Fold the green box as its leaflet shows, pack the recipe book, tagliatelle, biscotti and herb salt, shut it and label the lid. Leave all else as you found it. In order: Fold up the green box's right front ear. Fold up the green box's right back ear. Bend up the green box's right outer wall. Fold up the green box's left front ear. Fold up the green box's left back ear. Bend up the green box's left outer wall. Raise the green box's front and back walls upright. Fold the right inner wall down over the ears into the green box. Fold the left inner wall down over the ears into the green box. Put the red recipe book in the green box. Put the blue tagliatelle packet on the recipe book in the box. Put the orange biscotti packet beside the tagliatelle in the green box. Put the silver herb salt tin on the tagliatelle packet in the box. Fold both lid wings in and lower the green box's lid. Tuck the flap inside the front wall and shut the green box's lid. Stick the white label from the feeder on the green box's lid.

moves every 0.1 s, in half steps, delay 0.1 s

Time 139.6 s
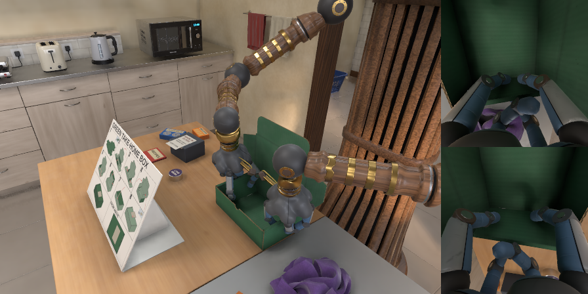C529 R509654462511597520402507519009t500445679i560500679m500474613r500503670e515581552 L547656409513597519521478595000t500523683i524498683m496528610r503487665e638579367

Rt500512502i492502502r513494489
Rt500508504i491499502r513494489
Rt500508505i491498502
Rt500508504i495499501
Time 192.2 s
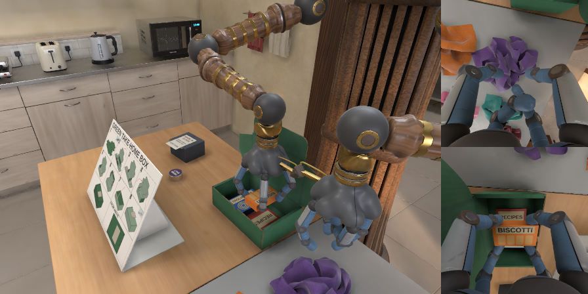C529 R528636424500600500401500516075t500453678i546499678m498548678r451500678e483547516 L559621363501600500507500600000t500545679i545500679m500525614r495500675e662558358

hold
hold
hold
R510520508
R518540514
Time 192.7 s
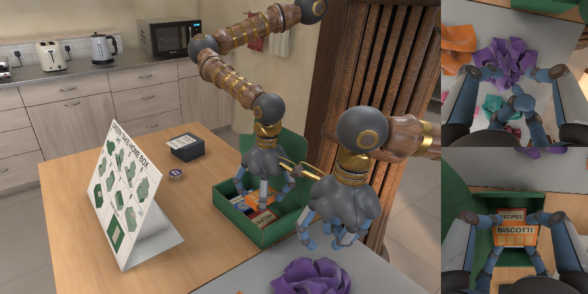C529 R528636424500600500401500516075t500453678i546499678m498548678r451500678e483547516 L559621363502600500507500600000t500545679i545500679m500525614r495500675e662558358

R513554511e512530497
R503558505t499512496m508487496e511526495
R503562503
R501556502
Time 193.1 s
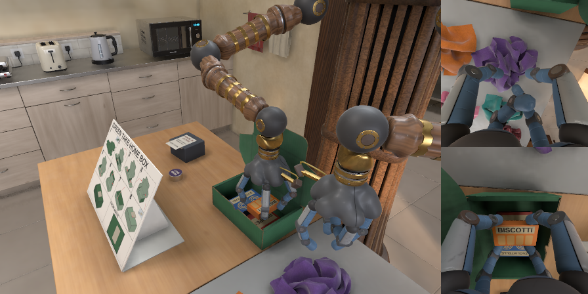C529 R531650425500600500401500516075t500453678i547499678m498548678r451500678e486555516 L559621363501600500507500600000t500545679i545500679m500525614r495500675e662558358

R501542504
R499526502
R501512504
hold
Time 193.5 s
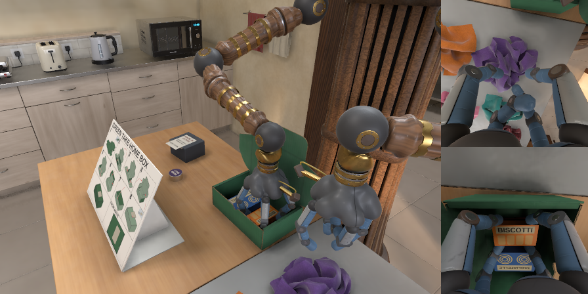C529 R531658425500600500401500516075t500453678i547499678m499548678r451500678e488558516 L559621363502600500507500600000t500545679i545500679m500525614r495500675e662558358

R499502504
hold
Rt499509497i489504496m504490497r513493496
Rt500503499i496502499m502497499r504497499
Rt500499500i501500500m500501500r499500500
Rt500499500r499500500
Rt500498500i502501500m501502500r498499500
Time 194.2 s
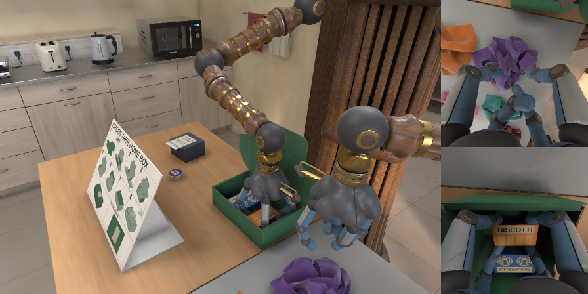C529 R531658425500600501401500515078t500451679i548498678m498548678r450501678e488559515 L559621363501600500507500600000t500545679i545500679m500525614r495500675e662558358

Rt500498500i502501500m501503500r498499500
Rt500494500i507502500m501507500r494499500
Rt500493500i508503500m502509501r492499500
Rt500494500i507502500m502510501r491498500
Rt500498500i503501500m502509501r493499500
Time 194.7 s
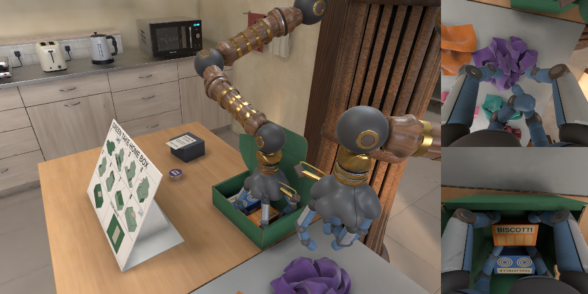C529 R531658425500600500401500516091t500444679i555500678m499554678r445500678e488559516 L559621363502600500507500600000t500545679i545500679m500525614r495500675e662558358

Rr495499501
Rm501504501r497500501
Rm500502501
Rr500501500
Rm499499500r501501500
Rm499498500
Rm499497500r502501500
R501496502t500501500i499500500r502501500
R501474502i498500500m499497499r503500499e495484495
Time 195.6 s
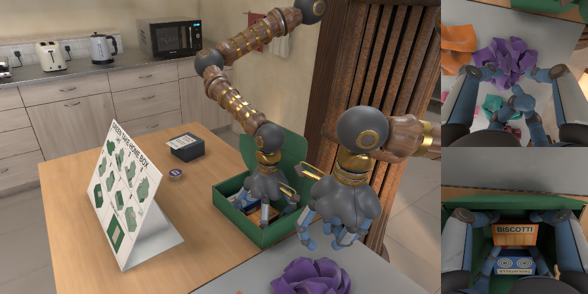C529 R531658425500600500401500516097t500443679i557500678m500560679r440500679e488559516 L559621363502600500507500600000t500545679i545500679m500525614r495500675e662558358

R501448502t500506499i492500499m500492498r508500498e489470497
R499422502t500510498i486500497m500485496r515500497e485462500
R492408502t500501500i500500501m500499500r500500501e484456502
R465424507t500496501i506500501r497500501e481460515
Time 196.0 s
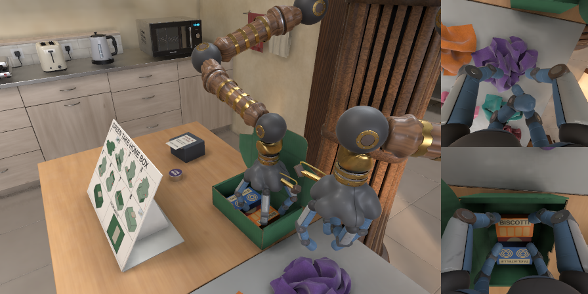C529 R530648425500600500401500516084t500449678i550500677m500552677r447500677e485553516 L559621363502600500507500600000t500545679i545500679m500525614r495500675e662558358

R435448519r494500502e478466533
R414474552m500503501e474478565
R412492581e473486594
R412500596e476488606
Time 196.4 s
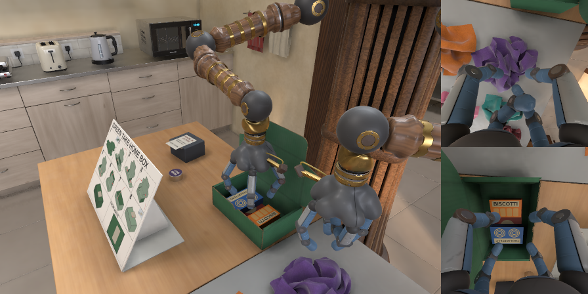C529 R518636430500600500401500516091t500445679i555500679m500555678r445500679e479545526 L559621363501600500507500600000t500545679i545500679m500525614r495500675e662558358

R412500598e482486604
R414500595e489486598
R413498593e495486597
R413502592e499486591
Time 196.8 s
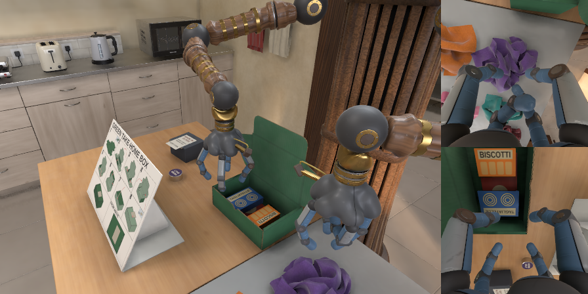C529 R497636451500600499401500515091t500445679i556500679m500556679r444500679e475542550 L559621363501600500507500600000t500545679i545500679m500525614r495500675e662558358

R410506588e504488584
R405510585e507492575
R402512582e509492566
R401514580e510496553
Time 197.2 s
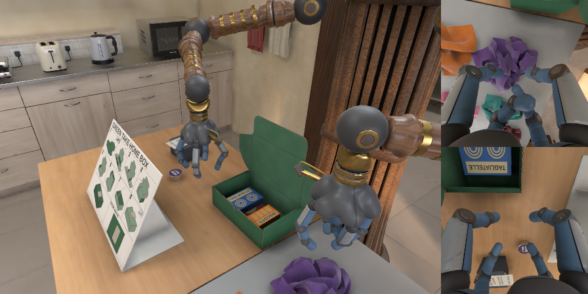C529 R477637470501600500401501515091t500445679i556500679m500556679r444500679e475539571 L559621363501600500507500600000t500545679i545500679m500525614r495500675e662558358

R406516575e510498545
R419516563e508502531
R438510547e505502519
R468504527
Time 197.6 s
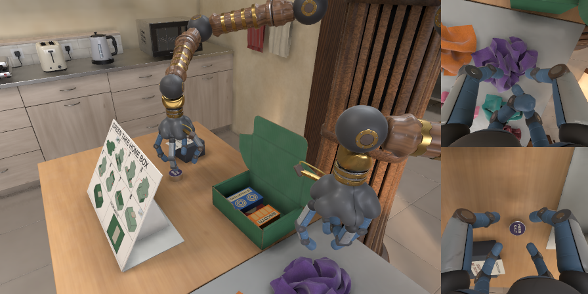C529 R455641486501600500401501515091t500445679i556500679m500556679r444500679e477538583 L559621364502600500507500600000t500545679i545500679m500525614r495500675e662558358

R492500508
R502498499
hold
hold
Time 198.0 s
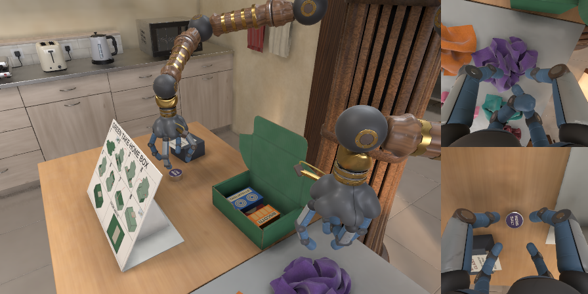C529 R451642489501600500401501516091t500445679i556500679m500556679r444500679e478538585 L559621363502600500507500600000t500545679i545500679m500525614r495500675e662558358

hold
hold
R504498499
hold
hold
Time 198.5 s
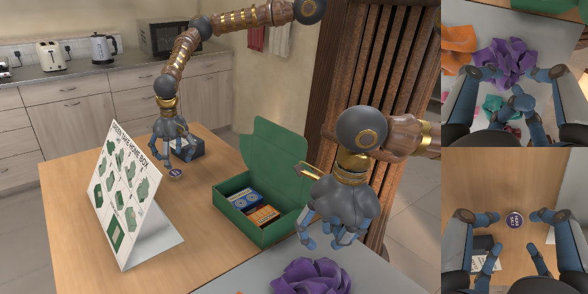C529 R451642489500600500401500516091t500445679i556500679m500556679r444500679e478538585 L559621364502600500507500600000t500545679i545500679m500525614r495500675e662558358

hold
R502526499t500505500i496500500m500495500r505500500
R502556499
R502568499t500505500i496500500m500495500r505500500e505542480
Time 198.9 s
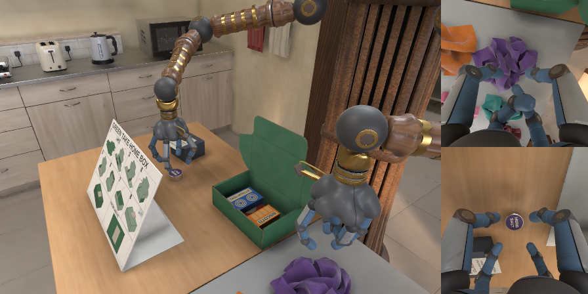C529 R451646489501600500401501516087t500447679i554500679m500554679r446500679e478539584 L559621363502600500507500600000t500545679i545500679m500525614r495500675e662558358

R502566499t500505500i496500500m500495500r505500500e505536480
R502552499t500505500i496500500m500495500r505500500e503530481
R502536501t500505500i496500500m500495500r505500500e502522485
R502516501t500505500i496500500m500495500r505500500
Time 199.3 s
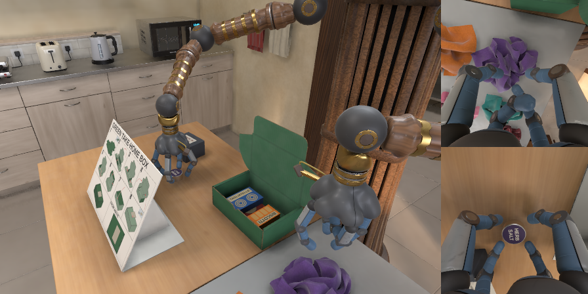C529 R451660488501600500401501516073t500454679i549500678m500547679r453500679e479548580 L559621363502600500507500600000t500545679i545500679m500525614r495500675e662558358

R502504501t500505500i496500500m500495500r505500500
Rt500505500i496500500m500495500r505500500
Rt500505500i496500500m500495500r505500500
Rt500504500i496500500m500495500r505500500
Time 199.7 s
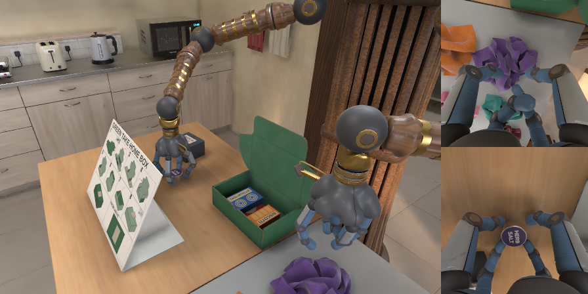C529 R451661489500600500401500516063t500460679i545500678m500542679r458500679e479549580 L559621363502600500507500600000t500545679i545500679m500525614r495500675e662558358

Rt500504500i496500500m500495500r505500500
Rt500504500i496500500m500495500r505500500
Rt500504500i496500500m500495500r506500500
Rt500499500i496500501m500499500r501500500
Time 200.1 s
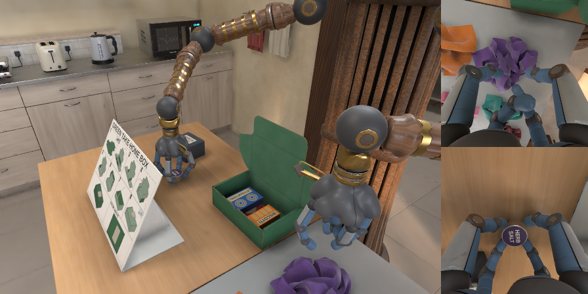C529 R451661488500600500401500516053t500464679i541500678m500537679r463500679e479549580 L559621363502600500507500600000t500545679i545500679m500525614r495500675e662558358

Rt500499500i496500501
Ri495500500m499500499
Ri494500500
Ri498500499m500498499r502500499
Rt500506498i492500497m500491498r509500497
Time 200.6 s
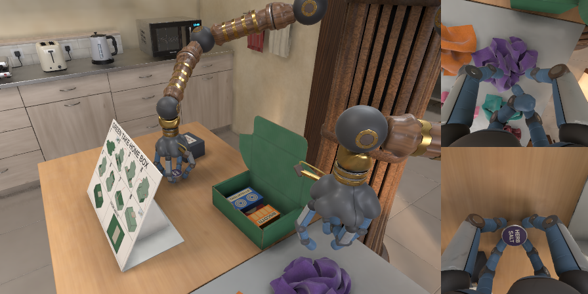C529 R451661488500600500401500516054t500463679i535500680m500537679r463500680e479549580 L559621363502600500507500600000t500545679i545500679m500525614r495500675e662558358

Rt500510496i486500494m500485495r516500494
Rt500513494i482500491m500482492r520500491
R502496499t500512495i482500492
R502482499
R502464501m500483493
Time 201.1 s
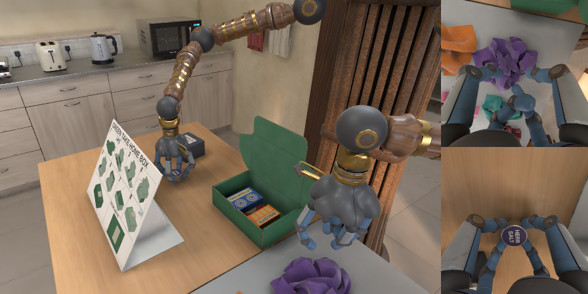C529 R451661488500600500401500516050t500465678i534500678m500535678r465500679e479549580 L559621363502600500507500600000t500545679i545500679m500525614r495500675e662558358

R502436501
R506414498e489452507
R525408485e487448499
R547416467e488460485
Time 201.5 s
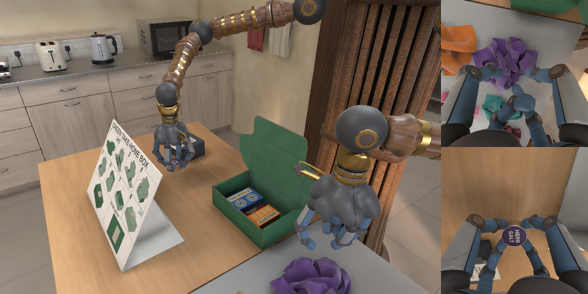C529 R452646488500600500401500516050t500465678i534500678m500535678r465500679e478542583 L559621364502600500507500600000t500545679i545500679m500525614r495500675e662558358

R569436449e487476466
R586452436e485486452
R594462432e486492446
R596466431e487498435
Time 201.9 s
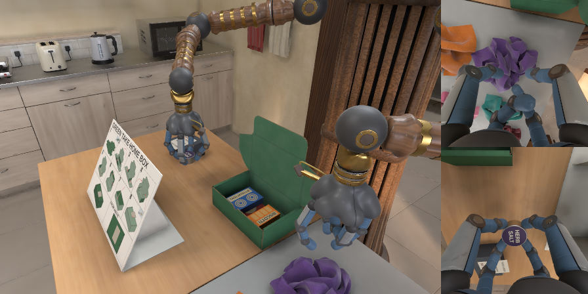C529 R468633476500600500401500516050t500465678i534500678m500535678r465500679e476535578 L559621363502600500507500600000t500545679i545500679m500525614r495500675e662558358

R597480431500500500500e489506428
R597494431e492514417
R594506427e496520414
R594516427e501526409
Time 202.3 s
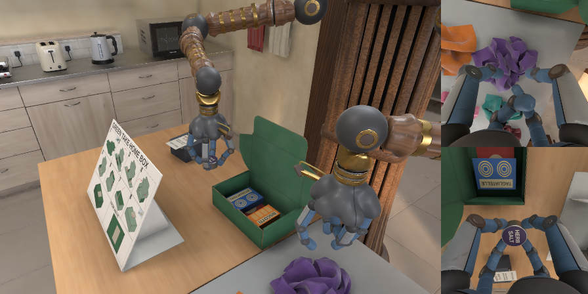C529 R490629461499600500401499516050t500465678i534500678m500535678r465500679e474535563 L559621363502600500507500600000t500545679i545500679m500525614r495500675e662558358

R595522429e508536405
R592524432e513536408
R576520443e514528420
R557516458e513522441
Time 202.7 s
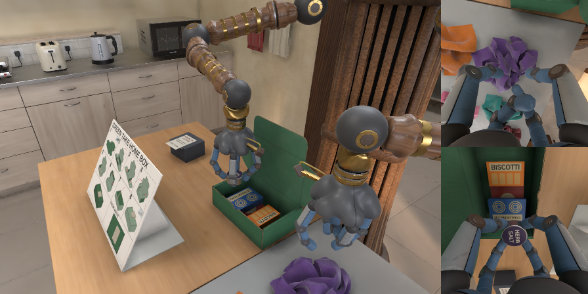C529 R510635445500600501401500516050t500465678i534500678m500535678r465500679e475541543 L559621363502600500507500600000t500545679i545500679m500525614r495500675e662558358

R530508480
R510500497
hold
hold
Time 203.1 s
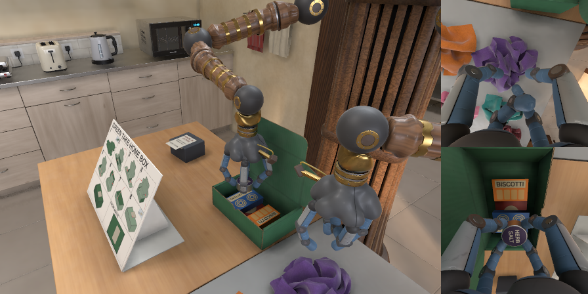C529 R516636441500600500401499516050t500465678i534500678m500535678r465500679e477544535 L559621363502600500507500600000t500545679i545500679m500525614r495500675e662558358

R501498502
hold
R505510505
R514530513
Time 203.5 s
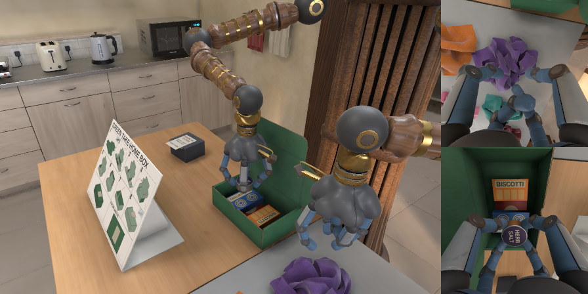C529 R516637441500600500401500516050t500465678i534500678m500535678r465500679e477545535 L559621363502600500507500600000t500545679i545500679m500525614r495500675e662558358

R516548514
R508556508e509530495
R503552503e508524492
R501538502
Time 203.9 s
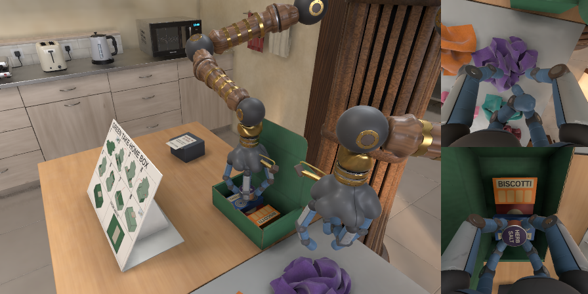C529 R518648443500600500401500516050t500465678i534500678m500535678r465500679e479550535 L559621363502600500507500600000t500545679i545500679m500525614r495500675e662558358

R501522502
Ri484500493m501483492r519501492
hold
hold
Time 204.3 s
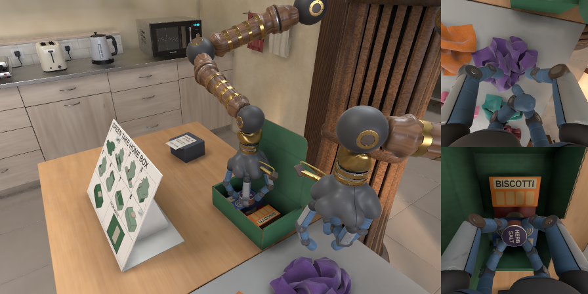C529 R518652442500600500401500516050t500465678i534500678m500535678r465500679e480553535 L559621363502600500507500600000t500545679i545500679m500525614r495500675e662558358

hold
hold
R499500504
R497500505
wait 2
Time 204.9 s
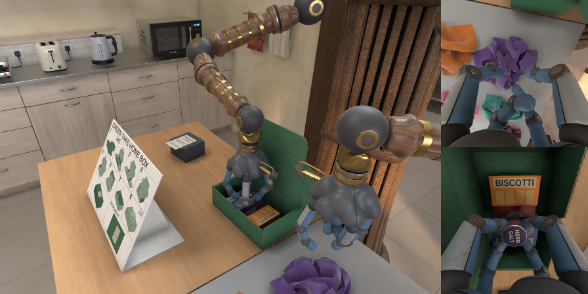C529 R518652443500600500401500516050t500465678i534500678m500535678r465500679e479553535 L559621363502600500507500600000t500545679i545500679m500525614r495500675e662558358

hold
Rt500506498i491500497m500491497r509501497
Rt500501500i499500500m500499500r501500500
Rt500499500i501500500m500501500r499500500
Rt500498500i501500500m500501500r499500500
Rt500498499i502500499m500502499r498500499
Rt500497500i503500500m500503500r497500500
Rt500495500i506500500m500505500r494500500
Rr496500500
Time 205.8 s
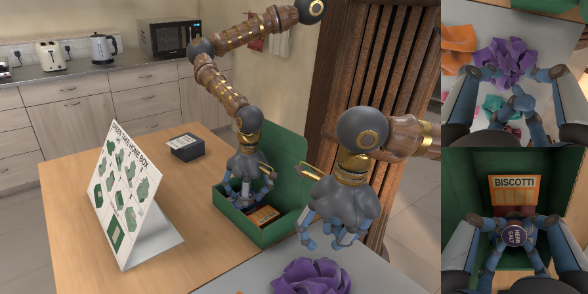C529 R518652443500600500401500516057t500461678i538500679m500538678r461500679e479553535 L559621363502600500507500600000t500545679i545500679m500525614r495500675e662558358

hold
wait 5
Lt500507500i507500500m500496511r493500501
Lm500495513
Lt500506500m500495513r493500501
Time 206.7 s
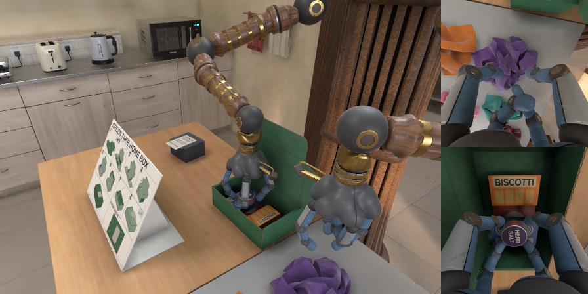C529 R518652443500600500401500516064t500458679i542500679m500542678r458500679e479553535 L559621363502600500507500600002t500546679i546500679m500525616r494500675e662558358

Li503500500m500494513r493500501
Lm500493513r493500501
Lm500492513r493500501
Lm500492512r493500500
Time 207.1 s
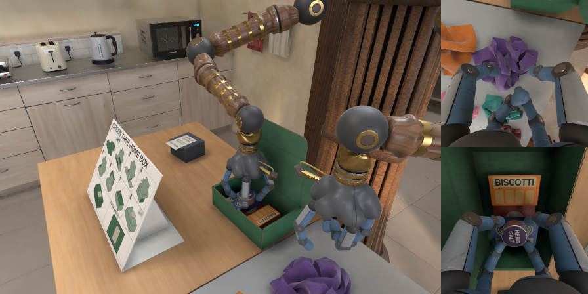C529 R518652443500600500401500516064t500458679i542500679m500542678r458500679e479553535 L559621363502600500507500600015t500552679i552500679m500518633r486500676e662558358

Lm500491512r493500500
Lm500490512r493500500
Lm500490512r493500500
Lm499489511r493500500
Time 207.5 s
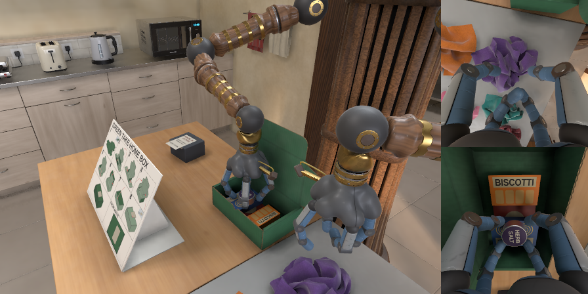C529 R518652443500600500401500516064t500458679i542500679m500542678r458500679e479553535 L559621363502600500507500600026t500552679i552500679m501506650r477500676e662558358

Lm499488511r492500500
Lm500488510r491500501
Lm500487510r490500501
Lm500487509r489500501
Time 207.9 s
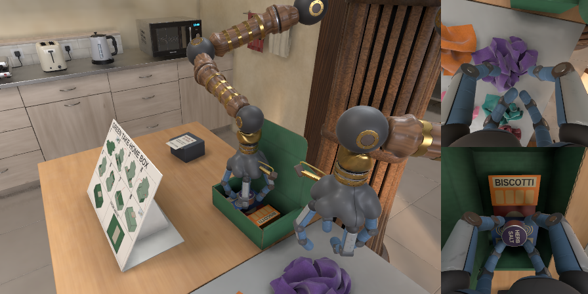C529 R518652443500600500401500516064t500458679i542500679m500542678r458500679e479553535 L559621363502600500507500600038t500552679i552500679m500494661r469500677e662558358

L499496504m500486508r489500501
Lm500486508r489500501
Lm500486506r488500501
L501498502m500487505
